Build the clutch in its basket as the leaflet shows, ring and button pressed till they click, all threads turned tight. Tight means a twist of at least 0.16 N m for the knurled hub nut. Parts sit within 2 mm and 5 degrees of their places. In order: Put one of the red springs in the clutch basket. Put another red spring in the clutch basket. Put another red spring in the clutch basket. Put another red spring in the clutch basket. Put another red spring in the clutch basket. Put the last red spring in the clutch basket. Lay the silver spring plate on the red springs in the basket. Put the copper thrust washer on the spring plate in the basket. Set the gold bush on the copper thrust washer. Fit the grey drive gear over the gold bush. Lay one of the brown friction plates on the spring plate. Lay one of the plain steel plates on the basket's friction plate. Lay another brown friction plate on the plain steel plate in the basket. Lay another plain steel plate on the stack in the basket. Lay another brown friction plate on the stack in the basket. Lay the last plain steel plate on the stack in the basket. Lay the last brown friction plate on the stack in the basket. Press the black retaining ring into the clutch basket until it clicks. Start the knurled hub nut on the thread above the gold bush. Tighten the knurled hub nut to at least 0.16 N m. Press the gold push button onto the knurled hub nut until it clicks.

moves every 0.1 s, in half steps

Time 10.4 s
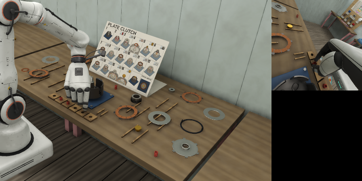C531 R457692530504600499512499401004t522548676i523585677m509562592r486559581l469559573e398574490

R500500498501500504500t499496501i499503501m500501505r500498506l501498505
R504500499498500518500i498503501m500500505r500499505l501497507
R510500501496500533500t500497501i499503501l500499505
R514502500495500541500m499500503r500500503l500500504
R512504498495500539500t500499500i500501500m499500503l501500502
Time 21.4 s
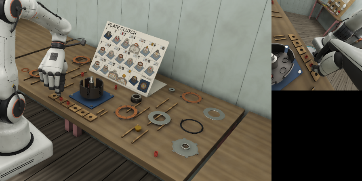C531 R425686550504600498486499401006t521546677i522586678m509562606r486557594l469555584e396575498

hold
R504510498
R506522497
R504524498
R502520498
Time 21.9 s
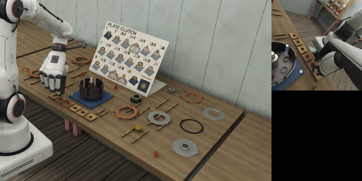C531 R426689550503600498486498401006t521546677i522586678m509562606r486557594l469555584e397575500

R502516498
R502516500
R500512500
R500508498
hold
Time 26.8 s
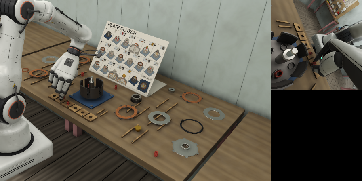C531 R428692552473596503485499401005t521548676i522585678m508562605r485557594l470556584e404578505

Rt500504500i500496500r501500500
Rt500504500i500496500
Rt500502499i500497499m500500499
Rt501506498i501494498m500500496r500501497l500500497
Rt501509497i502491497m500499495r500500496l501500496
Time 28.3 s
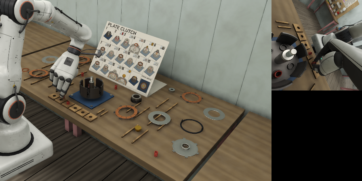C531 R428690552473596503485499401000t522551676i523581677m509563592r486558581l469558574e404577504

R506466501499498508500
R521458505499496520500
R536452513498494531500r500502499
R545450518501494536500
R554448525506494533500
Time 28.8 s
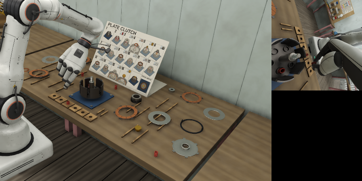C531 R434678555454589502490497401000t522551676i523581677m509564589r486561580l469559572e410580508

R565448532518494518500
R571460535524500501500
R568492527514510484500
R557522521503516477500
R532534512500512484500
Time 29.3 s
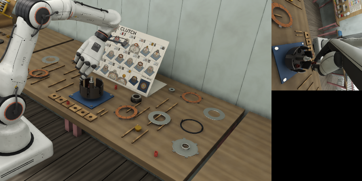C531 R452673564455588514486508401000t522551676i523581677m509564589r486561579l469559572e417583512

R510530503499506492500
R502516500
R500506498
hold
hold
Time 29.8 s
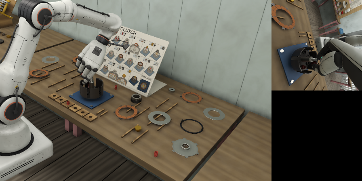C531 R453677565458590514484508402000t522551676i523581677m509564589r486561579l469559572e418584513

hold
hold
R500498498
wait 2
R498514498
R496528499
R498528500
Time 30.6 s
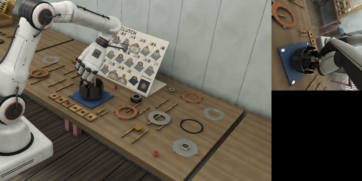C531 R453681565459590514484508402000t522551676i523581677m509564589r486561579l469559572e419584513

R500520500
R498512498
R500506498
R502502498
R504502498
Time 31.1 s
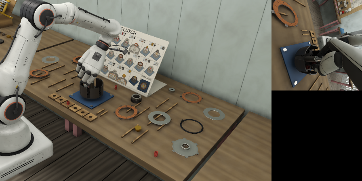C531 R453684565459590514484508402000t522551676i523581677m509564589r486561579l469559572e419585515

R503502496
hold
R499500494
R497500492
R497500492
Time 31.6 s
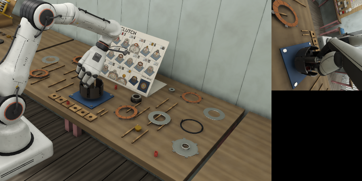C531 R453685564459590514484508402000t521551676i523581677m509564589r486561579l469559572e419585514

R498500496
R500502500
R502502502
hold
R498500500
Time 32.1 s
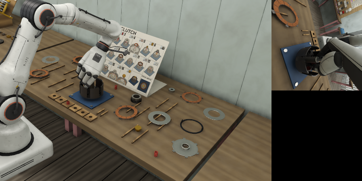C531 R454686564459590514484508402000t521551676i523581677m509564589r486561579l469559572e420585515

hold
R498500498
hold
hold
R498500500500498500500
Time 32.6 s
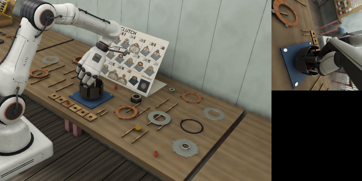C531 R453686564459590514484508402000t521551676i523581677m509564589r486561579l469559572e420585515

R496500501t501506498i501494498
R496500501500498500500t500502500i500498500
Rt500499500i500501500
Rt500499500
Rt500498500i500502500
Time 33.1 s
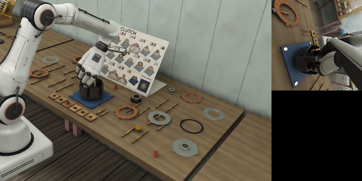C531 R453686565458590514485508401002t521550676i523583678m509564589r486561579l469559572e419585515

Rt500498500i500502500
Rt500498500
Ri499502500m500500503r500499502l500499502
Rt500498500i499502500m500499507r500498506l501498505
Ri499502500m500496508r500498505l500498504
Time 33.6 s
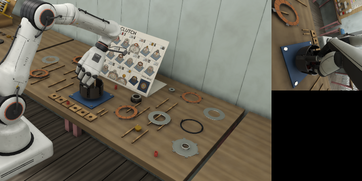C531 R453686565458590514485508401006t521547676i522585678m509563594r486559584l469557575e419585515

Rt500498500m500499509r500498509l501498507
Rt500499501i499503501m500501506
Rm500502505r500499506l501499506
Rl501500502
R499492496m499500502l501500502
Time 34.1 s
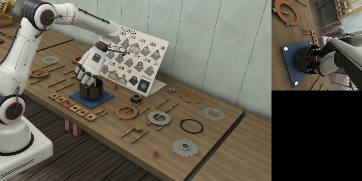C531 R453686565458590513485508401007t521546677i522586678m509562602r486557592l470556583e420585515

R500486498i500503500m499499502
R500480498
R498476498t500501500i500501500
R498468498i499499500m500500501r500500501l500500501
R496460497500498500500
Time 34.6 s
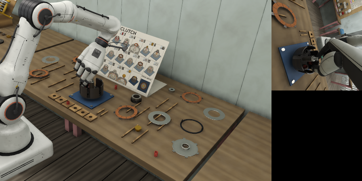C531 R453679565459590514485508401007t521546677i522587678m509562605r486557593l470556584e418584514

R484450486498492498500i500499500r500500501
R466446474493490493500
R444474455485494476500i501500500
R432512440480498456500
R433540432485488449500
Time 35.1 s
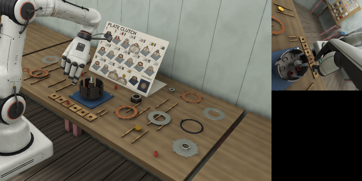C531 R441675554480598502492501400006t521546677i523586678m509562605r486557593l470556584e406577504

R444552429492474455500
R460550441498472466500i499500500
R476538457501478480500
R489522475501486492500
R497508490
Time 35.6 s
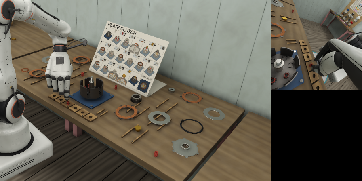C531 R435686542504600500512500401006t521546677i522586678m509562605r486557593l470556584e394573488

R500500500498500500500
hold
hold
hold
R504522499
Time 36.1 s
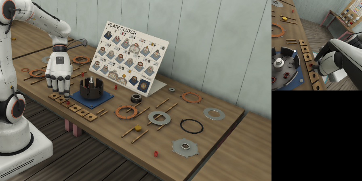C531 R435686542504600499512499401006t521546677i522586678m509562605r486557593l470556584e394573489

R506542499
R506538499
R502520500
R500510498
R500506498
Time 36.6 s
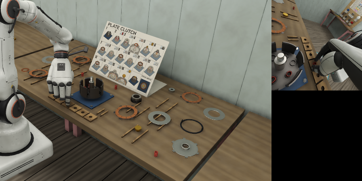C531 R436694542504600499512499401006t521547677i522586678m509562605r486557593l470556584e396574494

hold
R500502498
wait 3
Rt500504500i500497500
Rt500506500i500495500
Ri500495500
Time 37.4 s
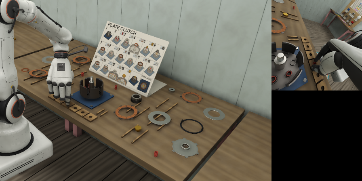C531 R436694543504600500512499401002t521549677i522583678m509562605r486557593l470556584e396574493

Rt500505499i500496499
Rt501509497i501493498m500500497r500500497l501500498
Rt501512496i502490496m500500495r500500496l501501496
R502500498r500500496
R502494498m500500495r500500496l501501496
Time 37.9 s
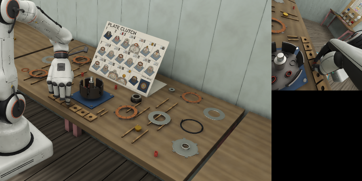C531 R436694542504600499512499401000t521552676i523581678m509562600r486557589l470557581e396574493

R500486498m500500496r500500496l501501497
R500482498m500500496r500501496l500501497
R502484500m500500496r500501496l500501497
R507492507m500500496r500501496l500501497
R512498515m500500496r499501496l500501497
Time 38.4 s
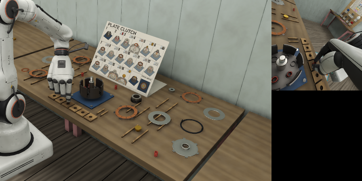C531 R437690543504600499512499401000t521552676i523581678m509563594r486558583l470558575e395574492

R512504513m500500496r499501497l500501497
R507506505t502507498i501493498
R502504500t500502499i500498499m500500501r500500501l500500501
Rt500499500i500501500m500500503
Rt500499500i500501500
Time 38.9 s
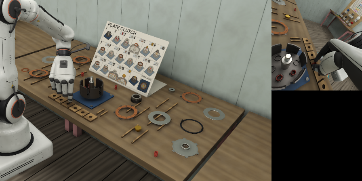C531 R438692545504600499512499401001t521550676i523583678m509562593r486559582l469559575e397574495

Rt500498500i500502500r501500501
Rt500498500i500502500
Rt500494500i499505500m500500502r500499502l501499502
Rm500500503r499500505l501497504
Ri499504500m500502505r499500505l500499503
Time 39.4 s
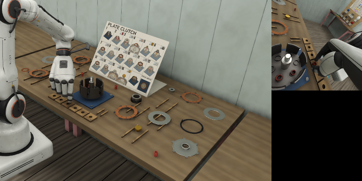C531 R438691545504600499512499401010t521544676i522588678m509563596r486558586l470557578e396574495

Rm500502505r500500505l500499502
R500500500501500504500i499501500m500500503r500501504l500500502
R504500499498500518500m500500503r500500503l500500502
R510500499496500533500m500500503r500500503l500500502
R514502500495500539500m499500503l500500502
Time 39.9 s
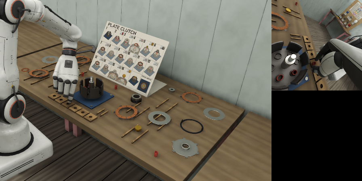C531 R438691545490600498512499401011t521544676i522589678m509564602r486558591l469557581e399575498

R512502500495500537500r500499502l501500502
R506502501497500525500m500499502l501500502
Rr500499501
R500500498l500499502
Rm500499501
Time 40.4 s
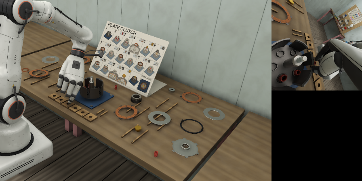C531 R438692545472596496512499401011t521544676i522589678m509562605r486557594l469556584e404577503

hold
Rl501500501
Rt501501500l501500500
Rt501505499i501496499m500500498r500500498l501500499
Rt500501500i501500500m499500500r499500500l500499500
Rt501503499i501497499m499500499r500500499l500500499
Rt500506499i500494499m500500496r500501496l500501497
Rt501508498i501492498m500500495r500500496l501501496
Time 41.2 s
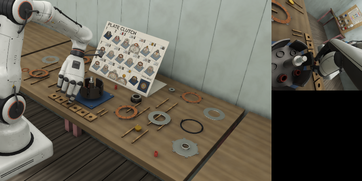C531 R439692545473596496512499401004t522548676i523586677m509562603r486557592l470556583e404577503

Rm500500495r500500496l501501496
Rt499494502i499505502m499500503r500500503l500500503
Rt500497501i499503501m500500505l500499504
Rt500502500i499499500m500500502r500501501l500499501
Rt501510497i501491497m501500495r500500496l501501496
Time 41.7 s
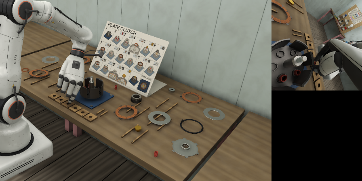C531 R439692545473596496512499401004t522549676i523585677m509562604r486557592l470556583e404577503

Rt500501501i500500501m500500502r500500502l500500501
Rt499498501i499503501
Rt500501500i500499500m500500503r500500502l500499502
Rt501508498i501492498m500500496r500500496l501501497
Rt501510497i502491497
